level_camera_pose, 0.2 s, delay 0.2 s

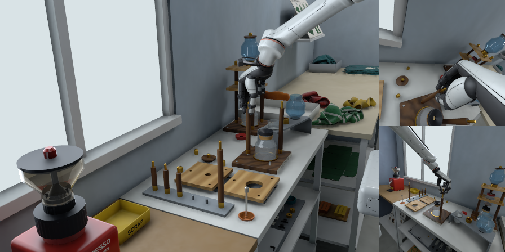R 216 382 1345, -1 100 0, -27 0 96, 7, tips 21 52 176, 34 81 178, 9 80 178, -14 60 80, -31 60 73. Base. Camera 593, -1 31 95, 100 5 0
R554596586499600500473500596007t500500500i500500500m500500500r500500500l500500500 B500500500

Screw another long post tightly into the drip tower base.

R554595586500600500538500592000t504515495i498491497m500492496l501500500
